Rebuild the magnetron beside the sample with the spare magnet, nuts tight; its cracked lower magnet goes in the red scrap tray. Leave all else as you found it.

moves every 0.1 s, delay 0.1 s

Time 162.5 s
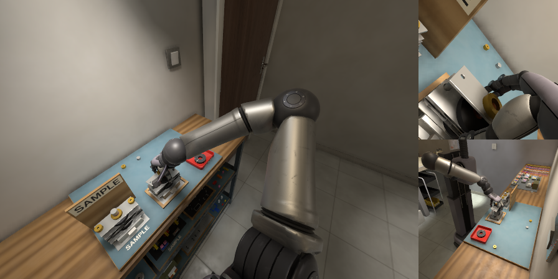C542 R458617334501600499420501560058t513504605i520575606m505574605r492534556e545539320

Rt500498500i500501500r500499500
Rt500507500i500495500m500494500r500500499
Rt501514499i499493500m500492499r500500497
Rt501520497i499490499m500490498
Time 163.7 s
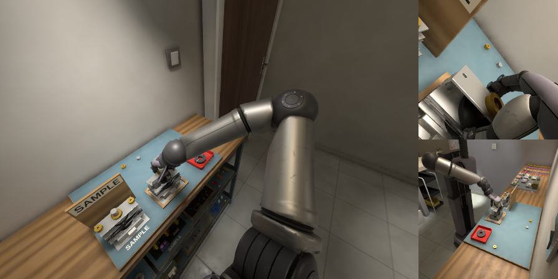C542 R458617334501600499420501560049t512509605i520571605m505570605r492534550e544539320

R500488498
R499488499
R499488499r500501499
R499491499
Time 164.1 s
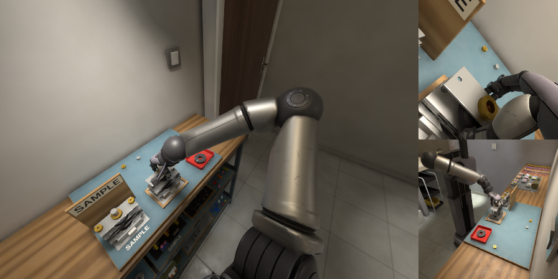C542 R458613334501600499420501560049t513509605i520571605m505570605r492535548e546537318

hold
hold
hold
R500493499
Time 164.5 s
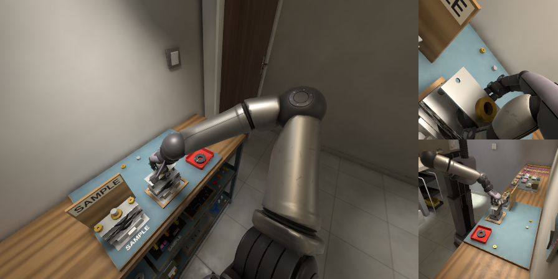C542 R458611334501600499420501560049t513509605i520571605m505570605r491536547e546537318

R500488499
R500484499
R499484499
R499488499
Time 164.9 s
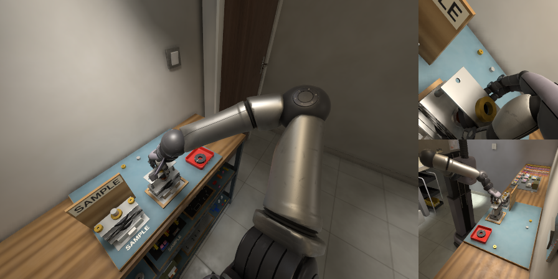C542 R458608334501600500420501560049t513509605i520571605m505570605r491536547e547536317

hold
hold
hold
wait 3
R501505498501501501500
